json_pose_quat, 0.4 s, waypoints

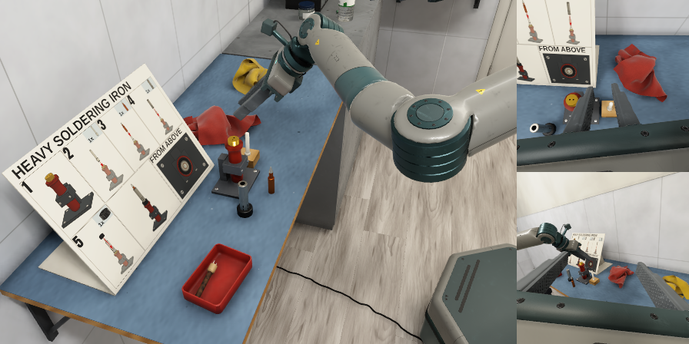R 602 -2 331, 60 80 -7, 75 -59 -29, 128. L 768 417 174, 65 16 -74, 35 -93 10, 33. Camera 225 1134 721, 45 -63 -64, -83 -55 -4
{"right": {"position": [0.602, -0.002, 0.331], "rotation": [0.392, -0.696, -0.227, -0.557], "gripper": 0.128}, "left": {"position": [0.768, 0.417, 0.174], "rotation": [0.017, -0.914, -0.183, -0.361], "gripper": 0.033}}

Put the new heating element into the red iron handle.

{"right": {"position": [0.602, -0.002, 0.332], "rotation": [0.392, -0.696, -0.227, -0.558]}, "left": {"position": [0.778, 0.399, 0.119], "rotation": [0.052, -0.918, -0.133, -0.371]}}
